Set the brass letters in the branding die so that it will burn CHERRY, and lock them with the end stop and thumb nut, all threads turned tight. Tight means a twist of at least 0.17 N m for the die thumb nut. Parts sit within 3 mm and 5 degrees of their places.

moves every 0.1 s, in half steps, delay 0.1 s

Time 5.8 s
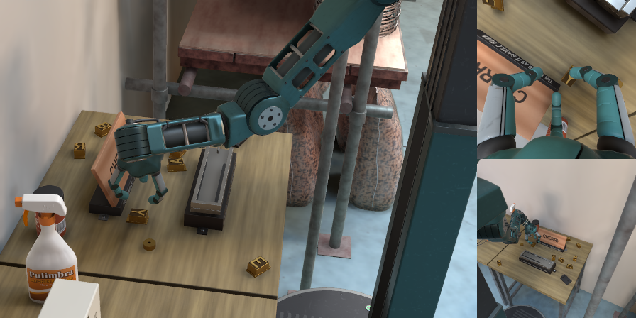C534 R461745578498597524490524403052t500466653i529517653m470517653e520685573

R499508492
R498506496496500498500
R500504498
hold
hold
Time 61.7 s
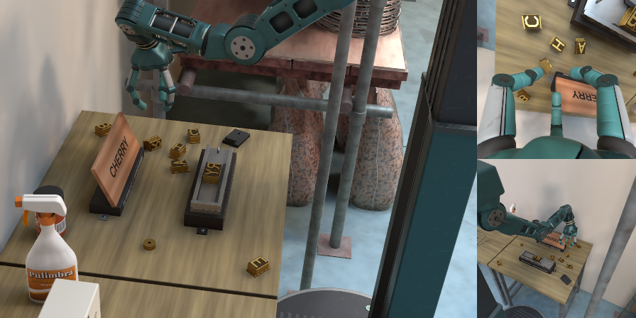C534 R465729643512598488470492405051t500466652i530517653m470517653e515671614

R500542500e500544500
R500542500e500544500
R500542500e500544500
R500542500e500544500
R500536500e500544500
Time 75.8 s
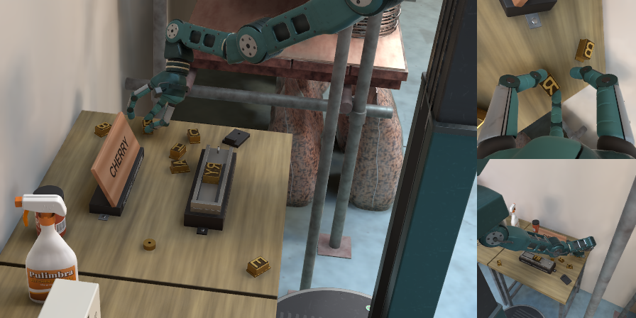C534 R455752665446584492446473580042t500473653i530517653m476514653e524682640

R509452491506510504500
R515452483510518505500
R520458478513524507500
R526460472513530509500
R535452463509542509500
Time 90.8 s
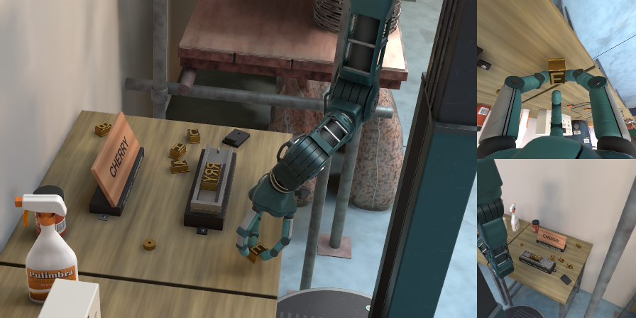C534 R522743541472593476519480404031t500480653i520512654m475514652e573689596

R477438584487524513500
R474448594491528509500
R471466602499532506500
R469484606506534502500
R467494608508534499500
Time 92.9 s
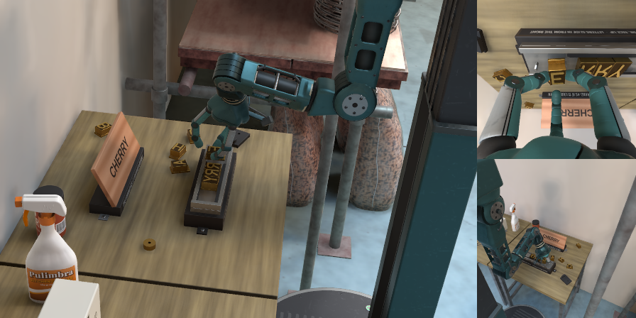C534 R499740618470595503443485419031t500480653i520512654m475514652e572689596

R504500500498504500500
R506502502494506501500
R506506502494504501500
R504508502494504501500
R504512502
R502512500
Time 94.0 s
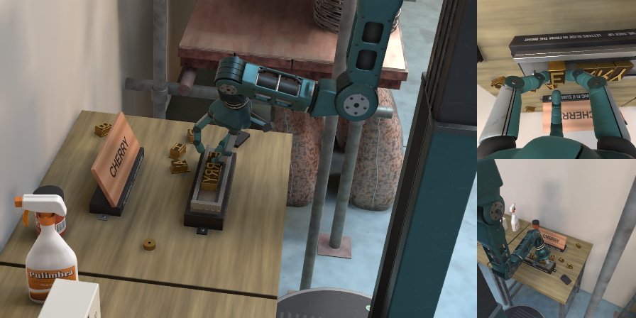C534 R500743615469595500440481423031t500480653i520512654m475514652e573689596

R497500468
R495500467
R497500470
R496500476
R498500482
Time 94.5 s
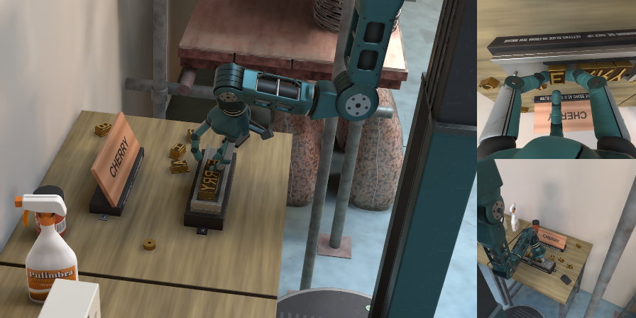C534 R499743607469595501440481423031t500480653i520512654m475514652e572689596

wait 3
R500502500t500501500i498499499
Rt500499500i499500500
Ri501500500m499501500
Rt500499500i501501500m498501500
Rt500499500i502501500m497502500
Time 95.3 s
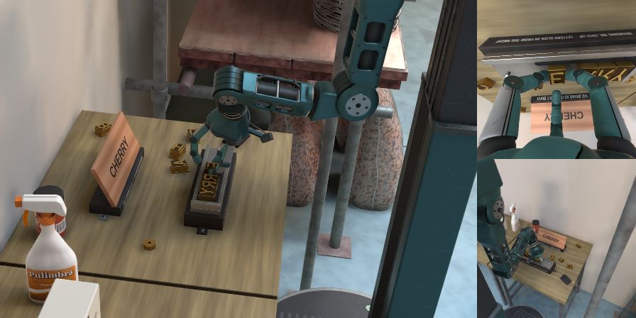C534 R498743606469595500440480423034t500478653i521512655m475515652e572689596

Rt500498500i503501500m497502500
R500500500t500489499i510506498m492504500
Rt500486499i512507498m492504500
Rt500491499i511507497m495503500
Rt500497500i508505498m499501500
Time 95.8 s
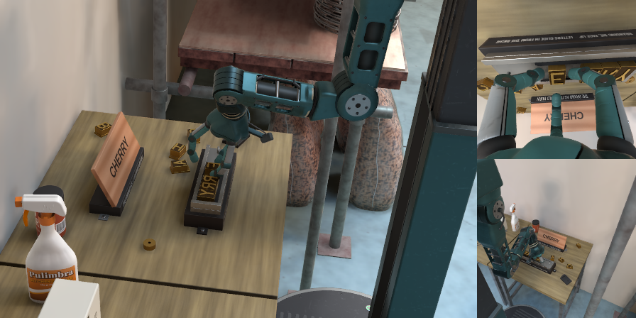C534 R498743606469595500440480423056t500465652i530518652m466519652e572689596

R500494500m502499500
R500486500t500501500i502501500m503498500
R498474504i498499501m504498500
R491462511502502504500i496498501
R479468530504508504500i495497501
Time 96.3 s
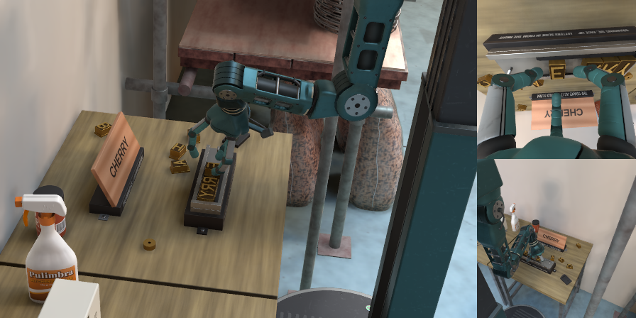C534 R498738607468595501440480423054t500466652i533519652m470517652e571689596

R463486555508512503500
R449504578508516499500
R438514591504520496500
R436520597502520496500
R438522595502518500500
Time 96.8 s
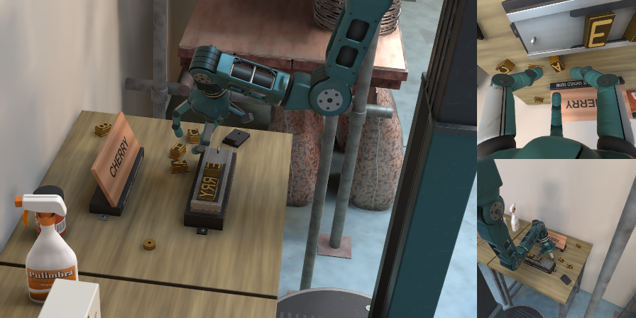C534 R484739627470595510429484432051t500466652i529517652m470517652e554686599

R447522582502516502500
R461522561502512502500
R477522536502508502500
R491518517
R498510504
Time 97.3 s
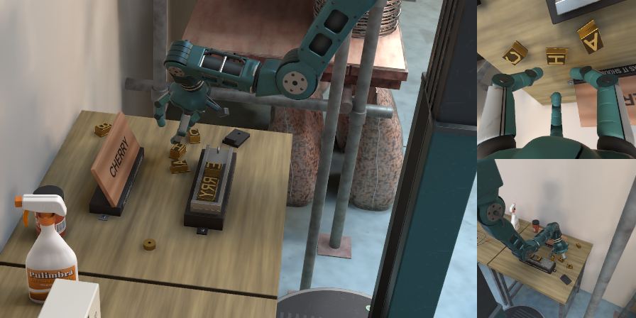C534 R475745642469594513423483439051t500466652i529517652m470517652e542682605

R500504500500500500500
R500502498
hold
hold
hold
R500512500
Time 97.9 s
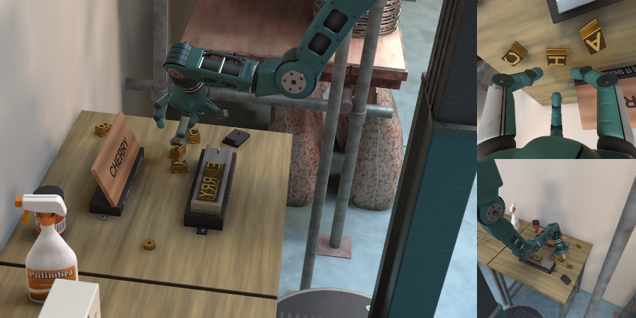C534 R475745642469594513423483439051t500466652i529517652m470517652e542682605

R502526498
R502536498
R500538500500502502500
R500528500
R500516500
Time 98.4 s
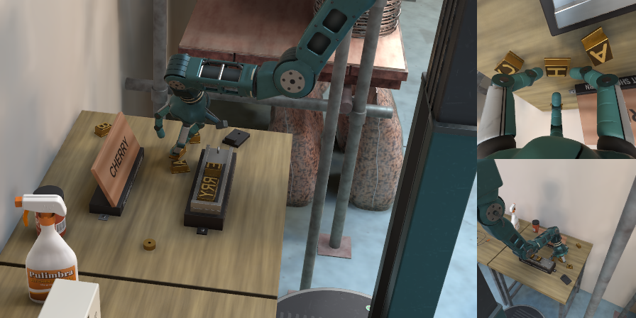C534 R475754641469594513422483440051t500466652i529517652m470517652e541682605

R500508500
hold
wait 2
Rt500509500i493496500
hold
hold
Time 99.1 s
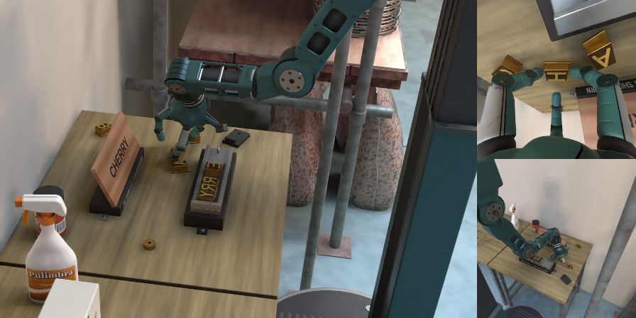C534 R475755641469594513422483440047t500470652i527515652m470517652e541682605

Rt500505500i495497500
Rt500507499i492495499
Rt500509498i489494498
Rt500510497i486492497
Rt500512496i484491495
Rt500513495i482490493
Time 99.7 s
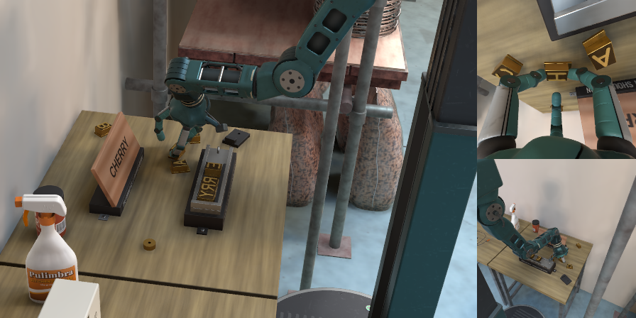C534 R475754641469594513422483440043t500473654i524514654m470517652e541682605

hold
hold
R500490498502496498500
R504474494502492498500
R509446489504478496500
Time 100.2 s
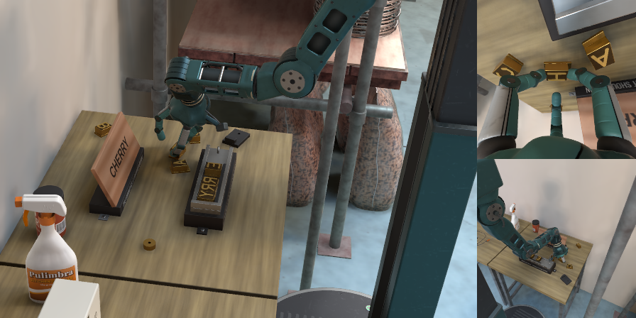C534 R476752641469594513424484437042t500473654i524514654m470517652e542682605

R518422481509464493500
R524414474513452493500
R531422468517442493500
R535446465519436494500
R535468465521432494500
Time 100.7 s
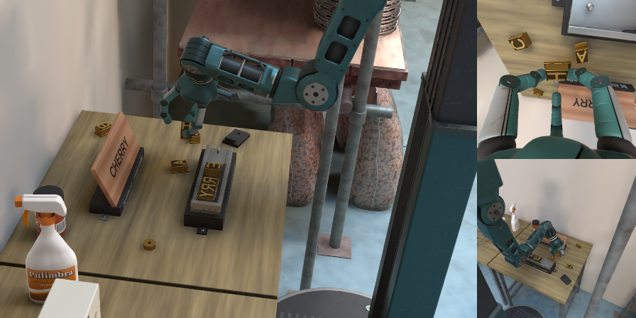C534 R482733634470595511459497409042t500473654i524514654m470517652e557687599

R535488465518430496500
R535496465516430495500
R535500463516430495500
R535500463516430495500
R533502467509432493500
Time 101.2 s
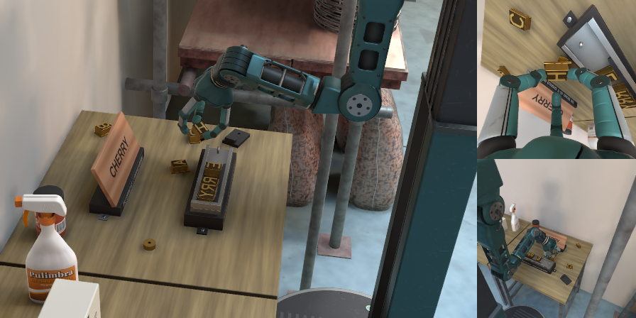C534 R492732624469595506523514404042t500473653i524514654m470517652e579688595

R531506468499434488500
R526510474487440483500
R524512478478444480500
R517510483471450482500
R515510485471456484500
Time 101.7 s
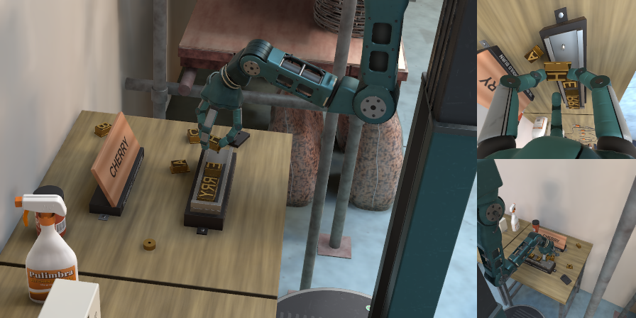C534 R499735616486597480570496429042t500473653i524514654m470517652e581688593

R511514489477468488500
R509518493487480493500
R504516496494490498500
R502512498
R500508500
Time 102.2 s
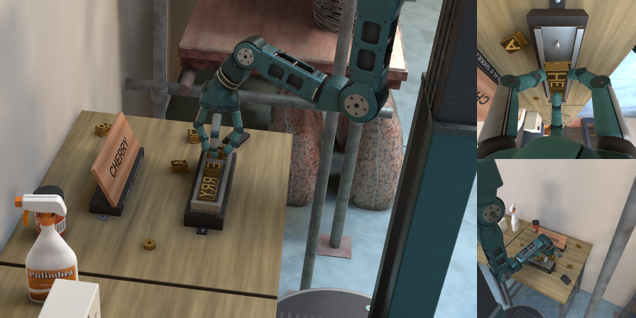C534 R501739614496594467581484443042t500473653i524514654m471517652e576689594

hold
hold
hold
R500500500498500498500
R502502502498500496500
R500506504
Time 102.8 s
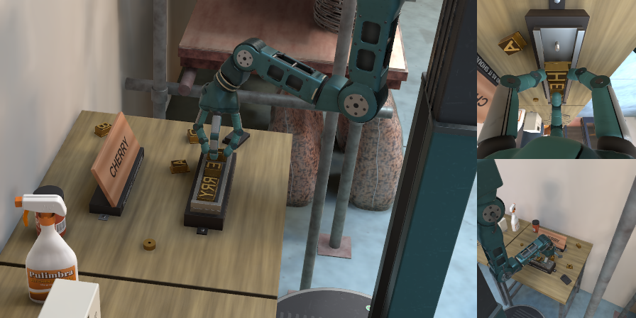C534 R501740614497594466580482443042t500473653i524514654m471517652e576689595

R500510502500502498500
R500510500
R500510498
R499506490
R498502480
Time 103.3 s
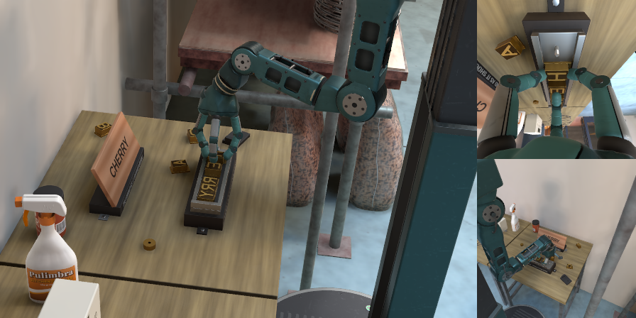C534 R501742614498594466580481443042t500473653i524514654m471517652e576689595

R498500472t500502498i496498496
R497500468t500503498i497498496
R496500472t500505497
R498500480t500507497i493496495
Rt500509497i490494495
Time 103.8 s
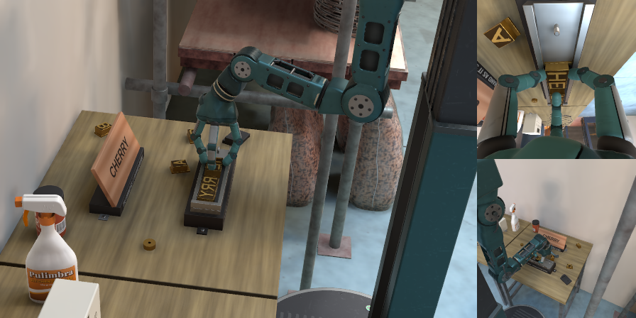C534 R500743607498594467580482443044t500473652i526515652m471517652e578688594

R500498496t500509498i486492495
hold
hold
R500500500t500501500i497498500
R500500500i499499500
R500490500t500500499i500500499
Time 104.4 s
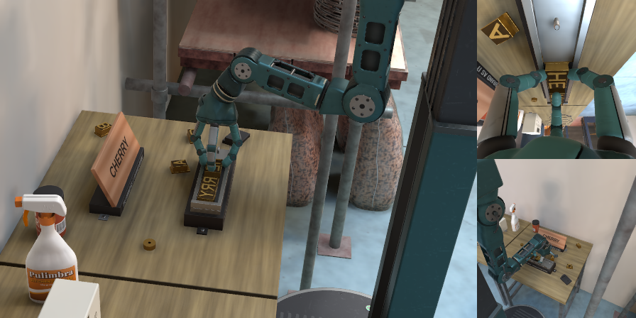C534 R500743606497594466580482443043t500473653i526515653m471517652e578688594

R500480502t500499500i501500499m499501500
R500466504502506500500t500499499i501501499m498501500
R499460508504514500500t500495500i503502500m496502500
R497470514510530503500t500494500m498501500
R494486522516546505500t500495500
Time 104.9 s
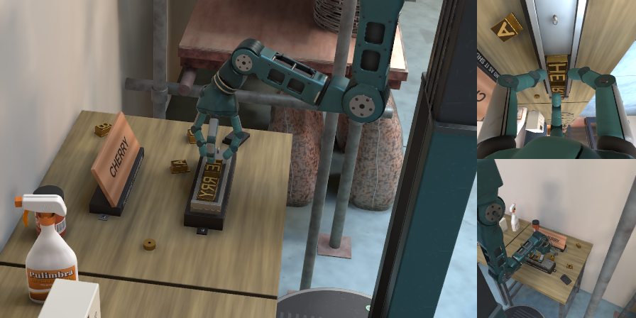C534 R500735608495595469575484436049t500470652i528516652m468518652e578688594

R494498526519558510500i501501500m502499500
R492502529521564514500m503498500
R491506531517566515500
R489508533513568515500
R489508535503572510500
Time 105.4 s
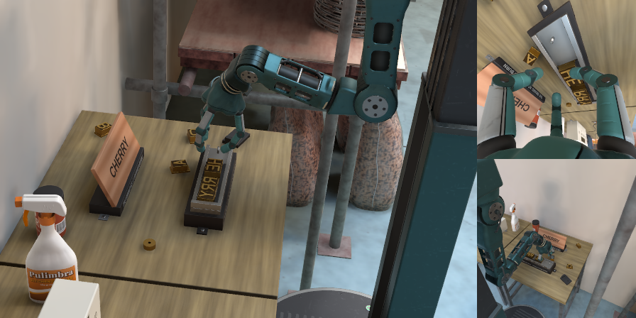C534 R497735616474596493531502405051t500466652i529517652m470517652e582688595

R487508539493572507500
R487508541488574505500
R487508541484574503500
R487506541480572502500
R487506541480572504500
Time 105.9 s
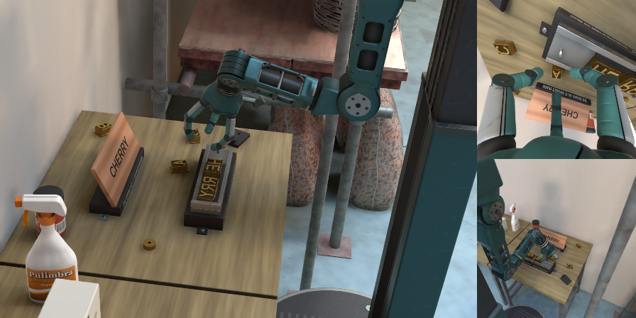C534 R494738627469595505465493407051t500466652i529517652m471517652e569688597

R487508541480572504500
R489508541482572504500
R489508539481572508500
R489508539483570513500
R489506539483570517500
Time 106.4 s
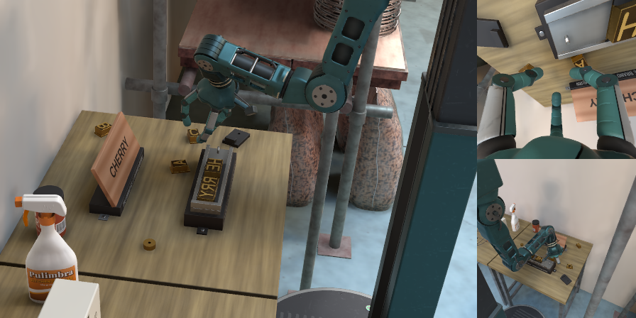C534 R491740638467594509416475452051t500466652i529517652m471517652e556687602

R489506541480570520500
R489508541476568522500
R489508541470566524500
R491508539460560523500
R491506539452556520500
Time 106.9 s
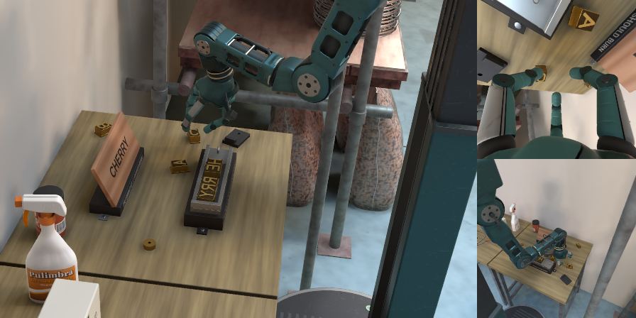C534 R487742649456589512412455517051t500466652i529517652m471517652e552685610

R489506537449552512500
R489506535450544504500
R492506529454536496500
R494506522464528493500
R495508512478518494500
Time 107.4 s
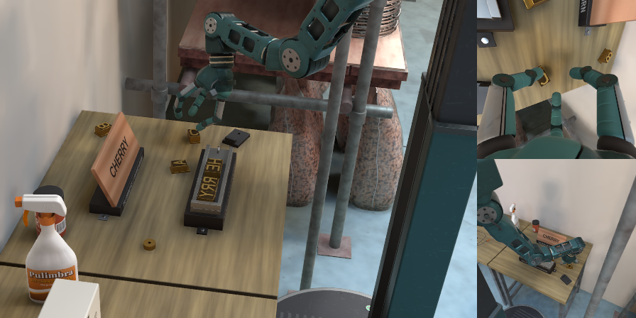C534 R485744657453588492433470568051t500466652i529517652m471517652e544677627

R498508504488508497500
R500506500
hold
hold
R500500500
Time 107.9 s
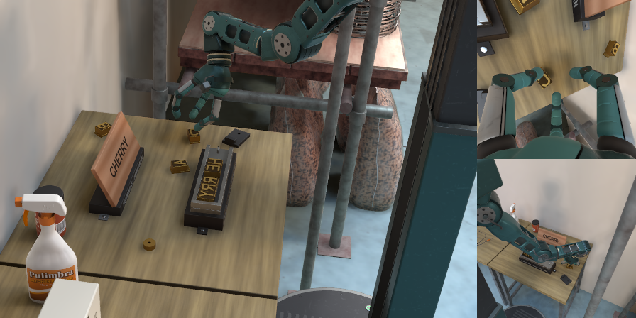C534 R484745658454588488436477573051t500466652i529517652m471517652e542675630

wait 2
R502512500
R502526500
R502536500502500500500
R500538498
R500528498
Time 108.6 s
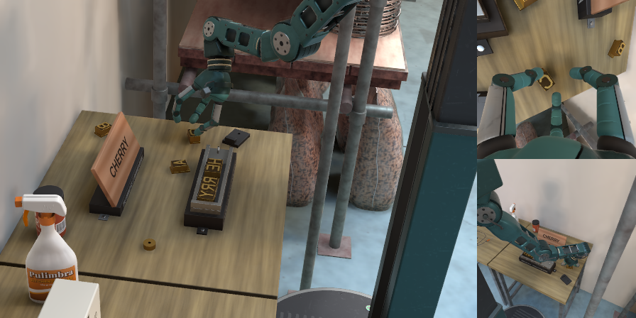C534 R485751658454588489436476573051t500466652i529517652m471517652e541674631

R500516500
hold
R500502500
hold
hold
Rt500508500m507496500
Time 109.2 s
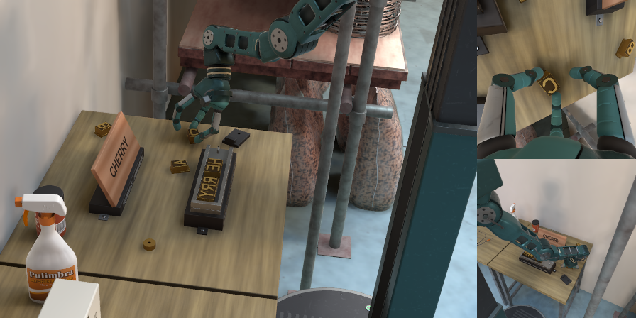C534 R485754658454588489436476573051t500466652i529517652m471517652e541673632

hold
Rt500507500
Rt500506500m505497500
Rt500508499m508496499
Rt500510498m510494499
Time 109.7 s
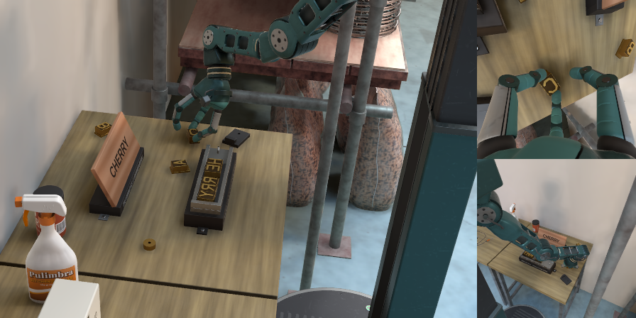C534 R485754658454588489436476573043t500473654i529517652m475515653e541673632

Rt500511496m513492497
Rt500512495m515491495
Rt500513493m517490492
hold
hold
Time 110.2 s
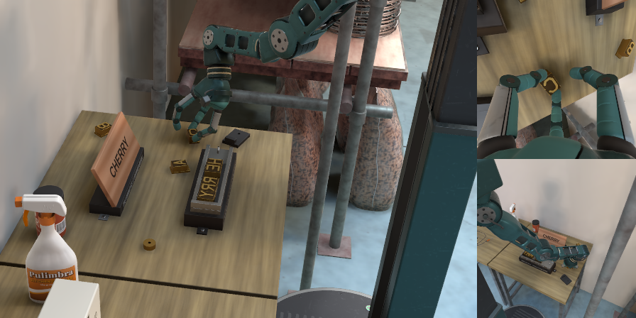C534 R485754658454588489436476573042t500473653i529517652m477514654e541673632

hold
R500490500500504500500
R500480496504508500500
R503464490508516503500
R507454483514524505500
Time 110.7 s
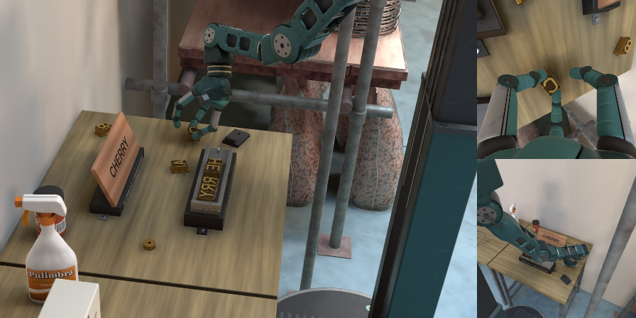C534 R485750657453588494441474576042t500473652i529517652m476514654e545677627

R512440475516534505500
R513430465516546505500
R515430461508554505500
R518442457494558501500
R518460457480558496500
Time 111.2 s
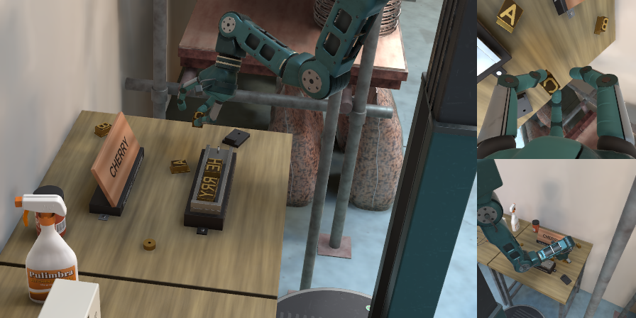C534 R489734649455587521478466592042t500473652i529517652m476514654e559686609

R516480457471558492500
R517494459467560491500
R518498457468562493500
R520498454474564500500
R522498452478566504500
